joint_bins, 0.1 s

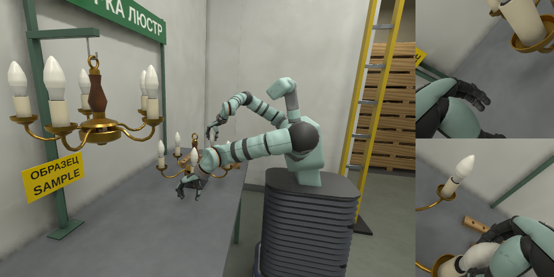R joints 134 31 -91 92 123 -111 148, 519 38 213, -1 1 -100, 90 -43 -1, 28, tips 11 18 104, 20 59 105, 5 59 105. L joints 47 114 -51 108 104 -37 30, 498 482 86, 0 0 -100, -100 0 0, 45, tips 12 -10 104, 20 -68 105, 6 -68 105. Torso joints 153. Base. Camera 248 1171 498, 25 -94 -24, -97 -26 2

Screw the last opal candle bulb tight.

134 121 119 119 143 124 142 92 128 126 128 128 129 128 128 129 128 128 128 128 128 128 128 129 143 128 128 128 128 128 128 128 128 128 128 128 128 128
